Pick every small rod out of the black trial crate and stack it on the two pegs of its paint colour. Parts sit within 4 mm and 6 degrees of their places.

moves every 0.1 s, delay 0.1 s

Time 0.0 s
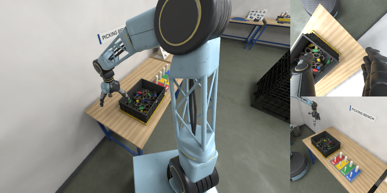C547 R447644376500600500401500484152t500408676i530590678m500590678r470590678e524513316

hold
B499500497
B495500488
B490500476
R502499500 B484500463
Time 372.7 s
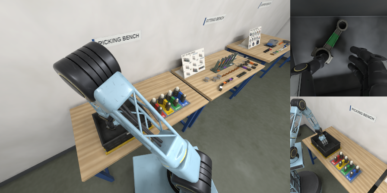C547 R442713363502598522590488543065t500454676i530543678m500542678r470543678e467539308

R518500488t500501500
R517500488
R516500489
R510500494
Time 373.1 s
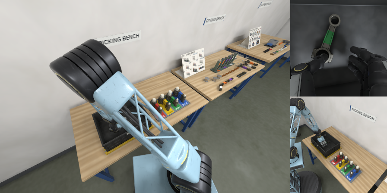C547 R450713358502598522590488543064t500455676i530543678m500542678r470543678e468537306

hold
hold
hold
R500488500
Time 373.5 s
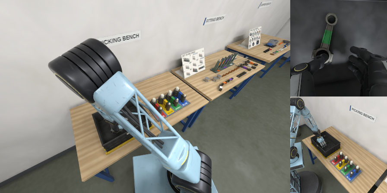C547 R452713356502598522589488543064t500455676i530543678m500542678r470543678e469536305

R500474499
R501458499e534470490
R501450500
R497444504498501500500t500500501
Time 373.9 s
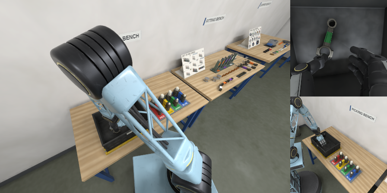C547 R452701356502598522590488543064t500455676i530543678m500542678r470543678e476529302

R491444507496503500500t500500501
R480454516492507500500t500499500e528486506
R469469524487511501500e510501521
R466484525486511502500
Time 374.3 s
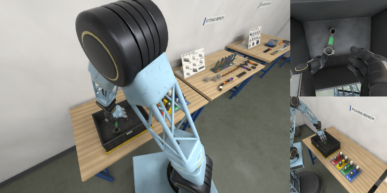C547 R446680360503599515592492538064t500455676i530543678m500542678r470543678e492518300

R473494521489509502500
R485499512493505502500
hold
hold
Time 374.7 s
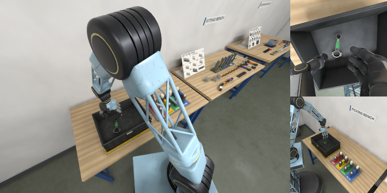C547 R438678366502600501596498528065t500454676i530543678m500542678r470543678e491522310

hold
hold
hold
R500510500500501500500t500503500i500497500m500496500r500497500
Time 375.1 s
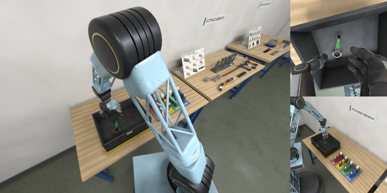C547 R438678367501600501596499528065t500454676i530543678m500542678r470543678e492523311

R500520500t500507500i500493500m500493500r500493500
R499528501500502499500t500510500i500490500m500490500r500490500
R500528501t500512500i500489500m500489500r500489500
R500529500500502500500t500511500i500494500m500494500r500494500
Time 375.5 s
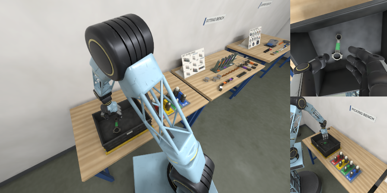C547 R437686367502600500596498526050t500461676i530535678m500535679r470535678e488526313

R500529500t500505500i500494500m500495500r500494500
R500530500500502500500t500501500i500499500m500498500r500499500
R500529500t500504499i500496499m500496499r500496499
R500528500501502500500t500502500i500498500m500499500r500498500
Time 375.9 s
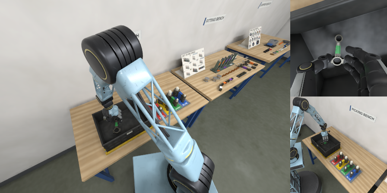C547 R437698367503600500597497524037t500468676i530529678m500529678r470529678e481532318

R500527501t500503499m500498499
R500525500t500500501m500501500
R501523500500501500500
R501521500m500501500
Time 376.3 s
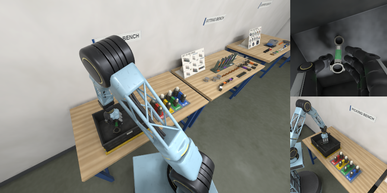C547 R437709367503600501597497522034t500470676i530527678m500527678r470528678e475539322

R500517500
R500511500
hold
Rt500499500
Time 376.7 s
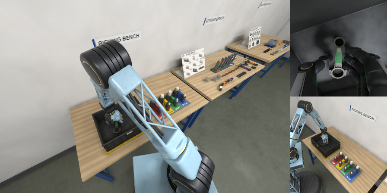C547 R437714367502600500598498522034t500471676i530527678m500528678r470528678e472543325

hold
Rt500498500
hold
Rt500498501
hold
Rt500499501i500498500m500499500r500498500
Rt500503501i500495500m500496500r500495500
Ri500495500r500495500
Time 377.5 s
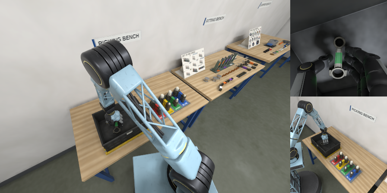C547 R437714367502600500598498522034t500471675i530527678m500528678r470527678e473543326

Rt500503501i500494500m500496500r500495500
R502504500t500504501i500494500m500496501r500499500
Rt500505500i500494499m500496500
Rt500505500i500494500m500495500
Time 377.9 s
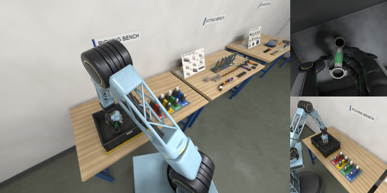C547 R436714367501600500598499522028t500472676i530520678m500523678r470523679e473543326

Rt500506500i500499500m500494500
Rm500495500
Rt500505500m500499500
R503505500t500501499i500499499m500498499r500499499
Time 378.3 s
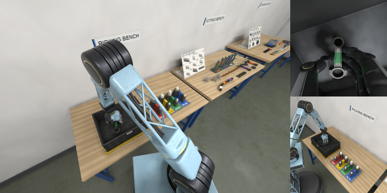C547 R436714367501600500598499522020t500475676i530518678m500519679r470523678e473543326

Rt500511496i500493498m500493497r500494498
Rt500520492i500489496m500488495r500489496
Rt500527488i500486495m500485494r500486495
R502502500t500526489i500488495
R502495500m500486495r500488496
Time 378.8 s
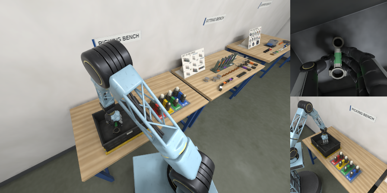C547 R437714367501600500598499522017t500477675i530514677m500517678r470520677e473543326

R502485500
R502471500t500524490
R502460499e519475485
R503450500
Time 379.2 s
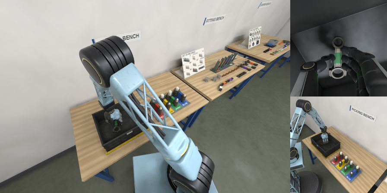C547 R438707367502600501598497522016t500478675i530514677m500517678r470520677e475540323

R505445501
R505444500
R505447500499500500500
R504457500
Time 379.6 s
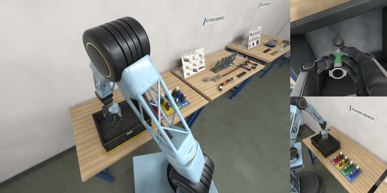C547 R439685367502600501598498522016t500478675i530514677m500517678r470520677e486527314

R503468501
R501483500
R500493500
R501499500500500500500
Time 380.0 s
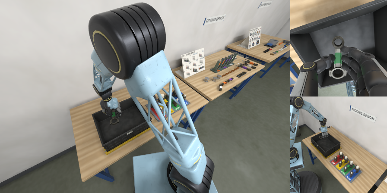C547 R440674367502600500598498522016t500478675i530514677m500517678r470520677e493521309

hold
hold
hold
R509498505499494500500
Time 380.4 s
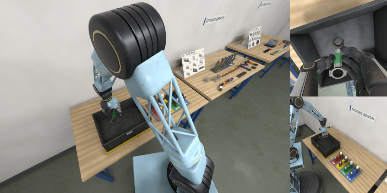C547 R440675367502600501598498522016t500478675i530514677m500517678r470520677e493521308

R521496511499488500500
R537495518500480500500
R546494522500474500500
R552494525500469500500
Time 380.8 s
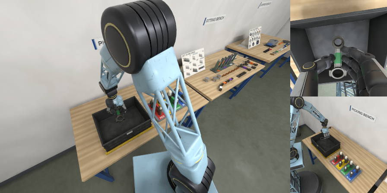C547 R450673372502600501591498542016t500478675i530514677m500517678r470520677e498519311

R554495526500467499500
R551496525500465499500
R547498523500464499500
R545499522500464499500
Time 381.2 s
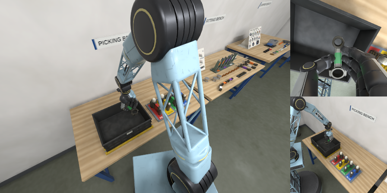C547 R471672383502600502561497579016t500478675i530514677m500517678r470521677e512516316

R544500521500464499500
R543500520500464499500i500487495r500486495
R542500520500464500500e533500514
R542500520500465500500
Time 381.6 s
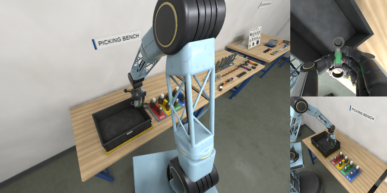C547 R489672392501600503514497599016t500478675i530514677m500517678r470520677e524516322

R542500521500464500500
R542500521500464499500
R541500520501465499500
R541500519501465500500
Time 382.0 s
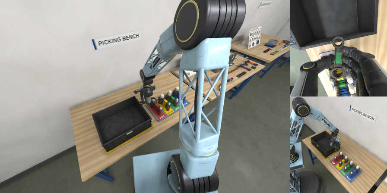C547 R506673400499600503464497593016t500478675i530514677m500517678r470520677e537517327

R541500519500465500500
R541501520500465500500
R541501521500464500500
R543500521500463500500
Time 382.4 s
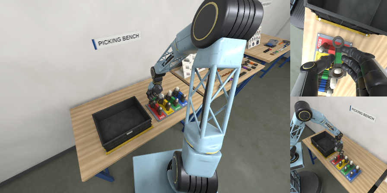C547 R522673408497600503424496564016t500478675i530514677m500517678r470520677e551519332

R544500521501462500500
R544500522501462500500
R545501522501462500500
R547502523500461500500e547519511
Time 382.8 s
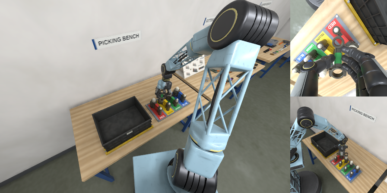C547 R540674417495600501401495516016t500478675i530514677m500517678r470520677e566523337

R548504523500461500500e548522511
R549507524500466500500e543524511
R546511523501472500500e536524512
R539513519501480500500e529522511
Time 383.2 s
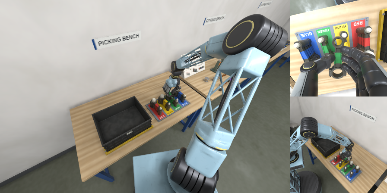C547 R560676427495600498407495465016t500478675i530514677m500517678r470520677e585532341

R531512515501488500500t500523491e521518509
R517508509501494500500e510511506
hold
hold
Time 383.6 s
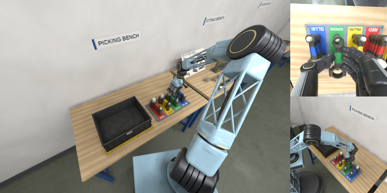C547 R571681432495600498414494450016t500477675i530514677m500517678r470520677e595540345

hold
hold
R500504499502500500500
R500509498503499500500
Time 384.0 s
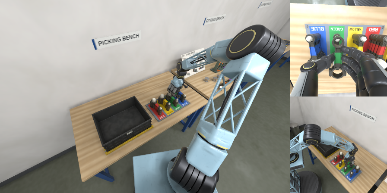C547 R571681432495600498414495450016t500478675i530514677m500517678r470520677e594540345

R501513498503499500500
R501514500
R500514500
R500513500
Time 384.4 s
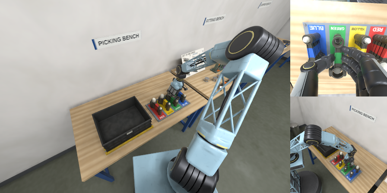C547 R571687432495600501414496449016t500478675i530515677m500517678r470520677e595541346

R500512500
R500512500
R500513500
R500513499t500518493i500489495m500489496r500490496
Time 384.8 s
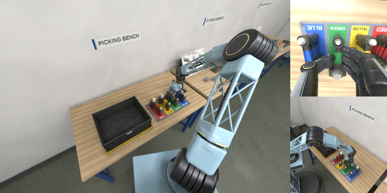C547 R571692432495600501414496449016t500477675i530515677m500517678r470520677e595544349

Rt500506498i500496499m500496499r500496499
R500501500500500500500t500499500i500501500m500501500r500501500
hold
R500501500i500501500m500501500r500501500
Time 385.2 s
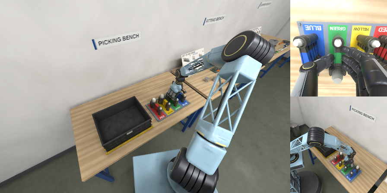C547 R571695432495600501414496449019t500476675i530516677m500518678r470521678e596545351

Rt500499500i500501500m500501500r500501500
Rt500497500i500503500m500503500r500503500
Ri500503500
hold
Ri500504500m500504500
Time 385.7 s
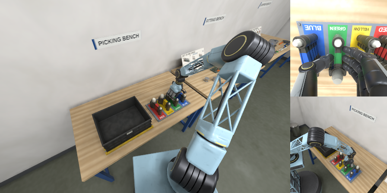C547 R571695432495600501414496449025t500473676i530519678m500521678r470524678e596545351

Ri500506500
hold
hold
hold
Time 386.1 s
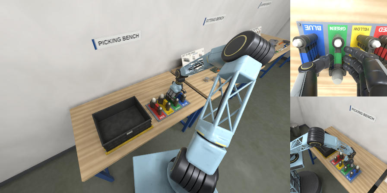C547 R571695432495600501414496449029t500473676i530524678m500525678r470525678e596545351

R500490500
R500479500
R500465500
R500457500
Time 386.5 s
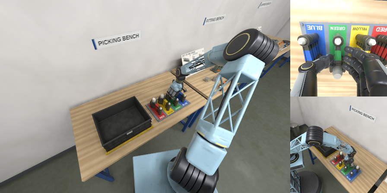C547 R571689432495600501414496449029t500473676i530525678m500525678r470525678e595543349

R499450500
R500448499
R499447500
R500451500t500498500i500503500m500503499r500503500
